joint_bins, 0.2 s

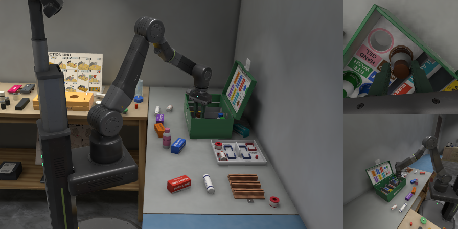R joints -15 39 82 0 59 -8, 576 72 903, 0 0 -100, -39 92 0, 33. Torso joints 408. Base. Camera -279 -1318 1642, 41 81 -42, 90 -43 4

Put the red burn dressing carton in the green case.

128 124 125 128 134 128 76 128 128 128 128
